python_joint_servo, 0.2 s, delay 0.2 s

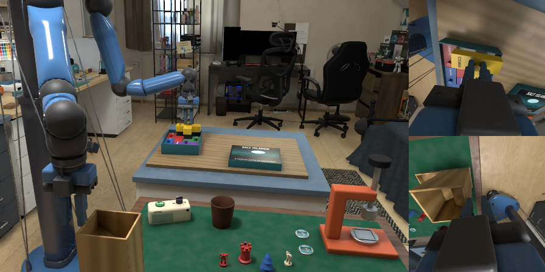R joints 59 39 62 -1 -103 27, 364 -703 180, -4 2 -100, -100 -7 3, 22. L joints 6 6 100 0 -107 87, 467 256 116, 0 -1 -100, 100 4 0, 16. Torso joints 776. Base. Camera 702 -1304 592, -9 94 -33, 99 11 2
right.servo_j([1.033, 0.672, 1.085, -0.024, -1.792, 0.464])
right.gripper.move(0.022)
left.servo_j([0.104, 0.111, 1.749, 0.005, -1.866, 1.512])
left.gripper.move(0.016)
torso.move(0.776)
base.move(0.000, 0.000, 0.000)

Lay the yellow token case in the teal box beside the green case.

right.servo_j([1.028, 0.682, 1.059, -0.019, -1.770, 0.466])
right.gripper.move(0.024)
left.servo_j([0.100, 0.115, 1.731, 0.004, -1.854, 1.515])
left.gripper.move(0.000)
